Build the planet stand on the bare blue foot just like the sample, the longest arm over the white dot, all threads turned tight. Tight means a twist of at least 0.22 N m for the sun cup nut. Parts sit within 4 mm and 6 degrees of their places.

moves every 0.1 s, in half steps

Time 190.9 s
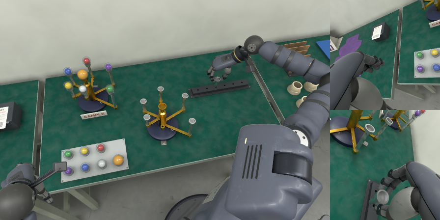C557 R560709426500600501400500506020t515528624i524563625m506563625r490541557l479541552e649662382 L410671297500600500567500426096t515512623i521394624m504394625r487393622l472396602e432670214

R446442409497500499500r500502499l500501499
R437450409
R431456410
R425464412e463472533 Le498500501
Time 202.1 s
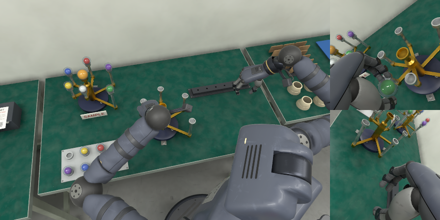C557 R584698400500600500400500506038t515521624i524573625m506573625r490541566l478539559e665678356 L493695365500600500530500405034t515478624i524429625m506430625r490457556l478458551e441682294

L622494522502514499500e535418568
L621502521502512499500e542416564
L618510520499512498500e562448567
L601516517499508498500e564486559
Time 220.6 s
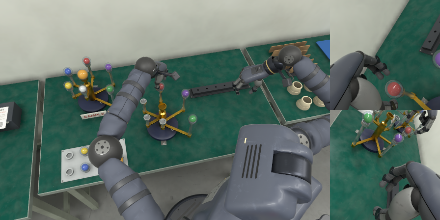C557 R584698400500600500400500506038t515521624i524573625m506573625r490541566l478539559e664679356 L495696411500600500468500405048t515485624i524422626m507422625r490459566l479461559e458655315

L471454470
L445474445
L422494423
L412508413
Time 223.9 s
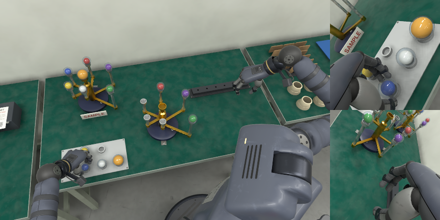C557 R584698400500600500400500506038t515521624i524573625m506573625r490541566l478539559e664679356 L417741334500600500469500405036t515480624i524430625m506429625r490459566l479461559e426677237

Lt501488498i499506499m500503499r500500497l500500497
Ll501500497
Lm500504499r500500497
L500496500i499507498r500500497l501499498
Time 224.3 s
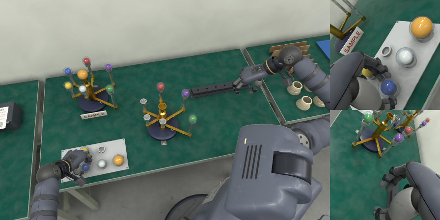C557 R584698400500600500400500506038t515521624i524573625m506573625r490541566l478539559e664679356 L417741333500600500469499405034t515479624i524430626m507429625r490460562l479461556e426677237

L501472502m500505498l500500498
L505440506t501489498r500500497l500500498
L519414519l500500498
L536404535t501488498i499506499r500499497l500499498
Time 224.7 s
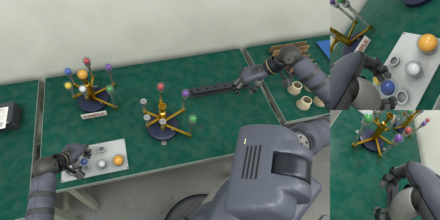C557 R584698400500600500400500506038t515521624i524573625m506573625r490541566l478539559e664679356 L420726336500600500469500405034t515479624i524430625m507430625r490460559l479460554e426673237

L553410554l500499498e492468538
L564424566e493470556
L572438573r500499498l500499499e496474565
L576448578e499476572
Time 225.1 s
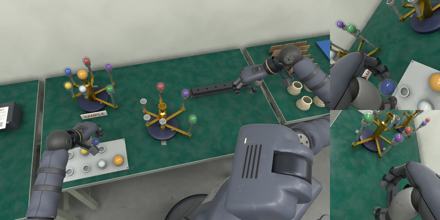C557 R584698400500600500400500506038t515521624i524573625m506573625r490541566l478539559e665678356 L434710351500600499469499405034t515479624i524430625m507430625r490458557l478459552e424667248

L579456579e504476581
L580462580502500499500e509480583
L581466582e515480589
L582468584e523480592
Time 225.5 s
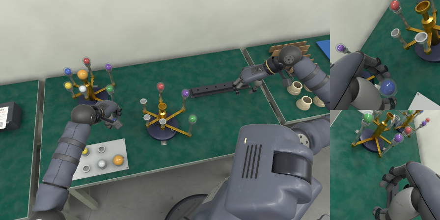C557 R584698400500600500400500506038t515521624i524573625m506573625r490541566l478539559e664678356 L450703367500600500468500405034t515479624i524430625m507429625r490458556l478459552e426662267

L583474583e530480593
L583478583
L582486584
L576492578
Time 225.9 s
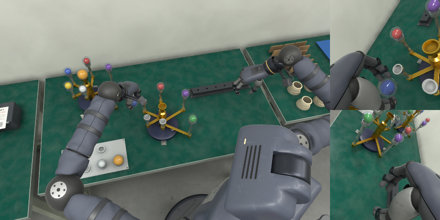C557 R584698400500600500400500506038t515521624i524573625m506573625r490541566l478539559e664679356 L468699386500600500468500405034t515479624i524430625m507429625r490458556l478459551e435659288

L557504558
L536514535e525498535
L516524514
L502526504t500491498i500505499m500503499r500499500
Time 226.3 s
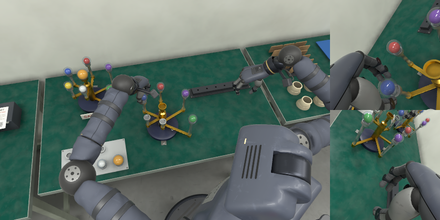C557 R584698400500600500400500506038t515521624i524573625m506573625r490541566l478539559e664679356 L477702395500600500469500405034t515479624i524430625m507429625r490458556l478459551e441659298

L499518498t500497500i500502500m500501500
L499506498t500501500i500499500m500499500r500501500
Lt500502500i499498500m500498500r500501500
Lt500503500i500496500m500497500
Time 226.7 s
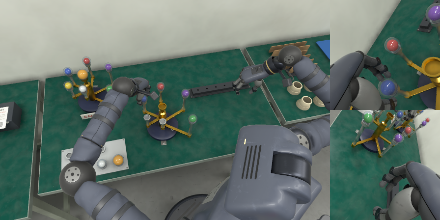C557 R584698400500600500400500506038t515521624i524573625m506573625r490541566l478539559e664679356 L477704395500600500469500405038t515481624i524428626m507427625r490458556l478459552e441660298

Lt500504500i500496500m500496500
Li500495500m500496500r500500503l500501501
Lm500497500r500501504l501502506
Lr500501507
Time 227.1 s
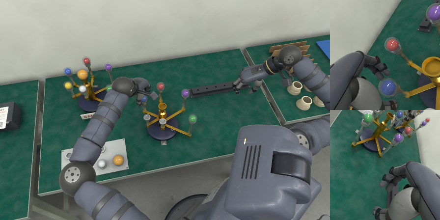C557 R584698400500600500400500506038t515521624i524573625m506573625r490541566l478539559e664679356 L477704395500600500469500405047t515484624i524423626m507423625r491459560l479460555e441660298

Ll500501503
Lr499500504l500500502
Ll500500502
Lr500500502
hold
Ll500500501
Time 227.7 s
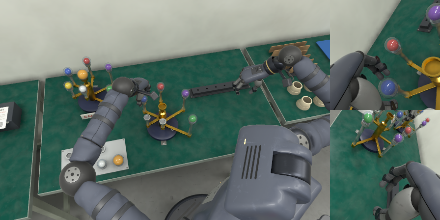C557 R584698400500600500400500506038t515521624i524573625m506573625r490541566l478539559e664679356 L477704395500600500469500405047t515485624i524423626m507423625r490460566l478461559e441660298

L500496500
L500472500
L499448498
L488444490
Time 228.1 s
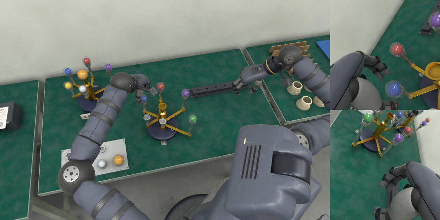C557 R584698400500600500400500506038t515521624i524573625m506573625r490541566l478539559e664679356 L477696395500600500469500405047t515485624i524423626m507423625r490460566l478461560e441657298

L469454480
L440478459
L414500443e458506436
L403520435e457514425
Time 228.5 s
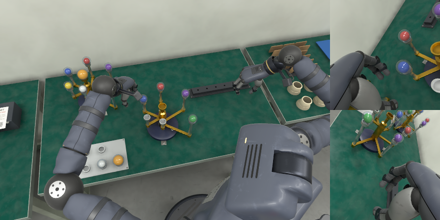C557 R584698401500600500400500506038t515521624i524573625m506573625r490541566l478539559e664678356 L465692387500600500469500405047t515485624i524423626m507423625r490460566l478461560e435656289

L402532433e462522423
Re497510504 L403542435e469530426
L407544438e474528432
L410548439
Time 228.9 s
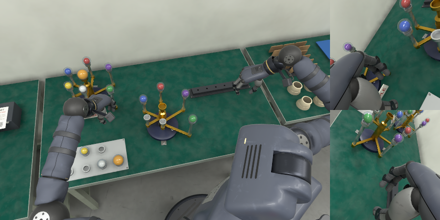C557 R584698400500600500400500506038t515521624i524573625m506573625r490541566l478539559e664679356 L441702371500600500468500405047t515485624i524423626m507423625r490460566l478461560e427662272

L410554439
L411558440
L414564443
L421572447
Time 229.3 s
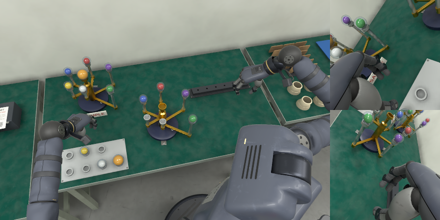C557 R584698400500600500400500506038t515521624i524573625m506573625r490541566l478539559e664679356 L422716358500600500469501405047t515485624i524423626m507423625r490460566l478461560e425670259

L430576453e500526469
L454568468
L477552485
L491530496
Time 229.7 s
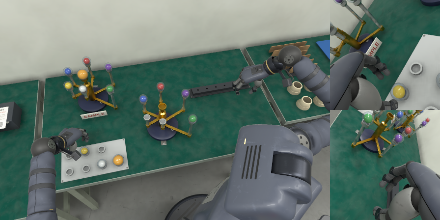C557 R584698400500600500400500506038t515521624i524573625m506573625r490541566l478539559e664679356 L413729352500600500469500405047t515485624i524423626m507423625r490460566l478461560e425675254

hold
hold
hold
hold
L500524500
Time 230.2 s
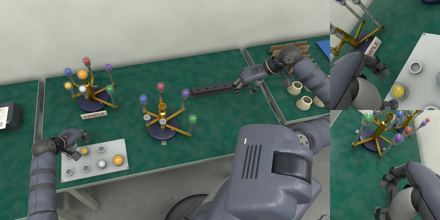C557 R584698400500600500400500506038t515521624i524573625m506573625r490541566l478539559e664679356 L413730352500600500469500405047t515485624i524423626m507423625r490460566l478461560e425676254

L500548500t500495500i500505500m500504501
L500552500i500506500
L500542500t500495500i500506500m500505500
L500524500t500495500i500506500m500506500
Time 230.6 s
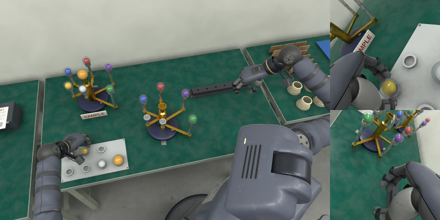C557 R584698400500600500400500506038t515521624i524573625m506573625r490541566l478539559e664679356 L413740352500600500468500405037t515480625i524428626m507428626r490460566l478461560e427681255

L500508500i500501500m500506500
Lt500499500i500502500m500501500
Lt501494499i499504499m500502499l501500499
Lt501490498i499506499m499504498r500500497l501500497
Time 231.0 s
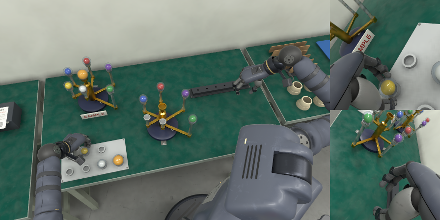C557 R584698400500600500400500506038t515521624i524573625m506573625r490541566l478539559e664679356 L413741352500600500469500405035t515479625i524430626m507429626r490460566l479461559e427681256

Lt501487497i499507498m499505498
Lr500500497l501500497
Li499508498m500506498r500500497l501500498
L500496500l500500498
L503478501r500500497l500500498
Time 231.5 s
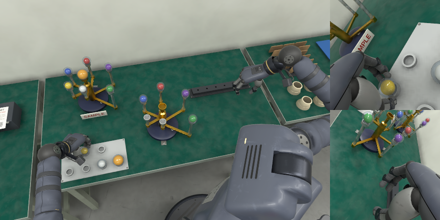C557 R584698400500600500400500506038t515521624i524573625m506573625r490541566l478539559e664679356 L413741352500600500469500405034t515479624i524430625m506430625r490460561l479461555e427681255

L511456503
L531432511r500500497l500499498e492464497
L555418519
L572412526
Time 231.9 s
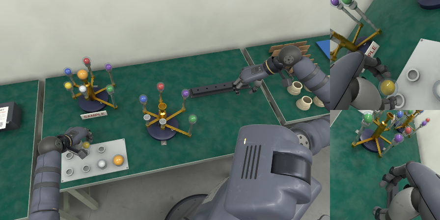C557 R584698400500600500400500506038t515521624i524573625m506573625r490541566l478539559e664679356 L417730353500600500469500405034t515479624i524430625m506430625r491460558l479460553e425675255

L582416528r499499499l500499499
L587420529
L593426531e500458531
L599432534t500488498r500499499l500499499
